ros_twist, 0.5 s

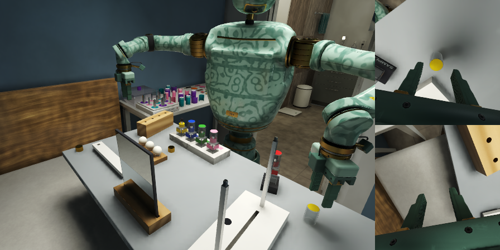R 377 -458 958, -1 0 -100, 29 96 0, 42. L 500 408 893, 0 0 -100, 82 57 1, 51. Base. Camera 1063 380 1275, -75 -52 -41, -58 82 2

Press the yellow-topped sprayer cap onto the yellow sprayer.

right_twist: {linear: {x: 0.001, y: -0.019, z: -0.001}, angular: {x: 0.01, y: 0.00, z: -0.11}}
right_gripper: {position: 0.042}
left_twist: {linear: {x: 0.000, y: 0.000, z: 0.000}, angular: {x: 0.00, y: 0.00, z: 0.00}}
left_gripper: {position: 0.051}
cmd_vel: {linear: {x: 0.000, y: 0.000}, angular: {z: 0.000}}
